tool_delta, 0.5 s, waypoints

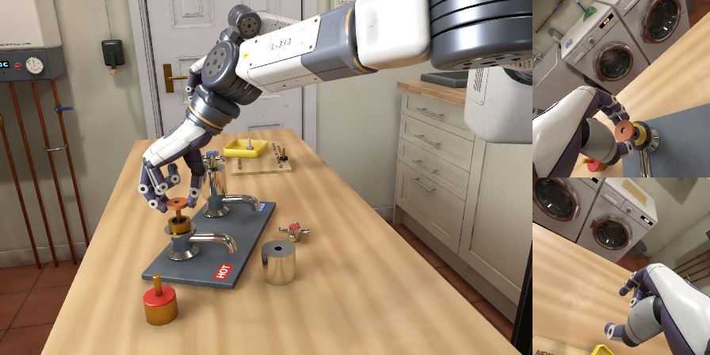R -165 186 1087, -3 100 -2, -100 -3 3, 30, tips 15 15 124, 15 78 125, 6 44 74, -10 40 66, -21 39 60. L -152 260 603, 0 100 0, 100 0 5, 27, tips 16 -25 124, 24 -66 125, 6 -67 126, -10 -43 56, -22 -42 51. Base. Camera 368, -1 35 94, 100 4 0

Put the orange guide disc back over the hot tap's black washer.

R500500500t500500500i501500500m500500500r500500500l500500499 L502499505501496500485t500492498i500503499m500505499r500500500l500500500 B500500500
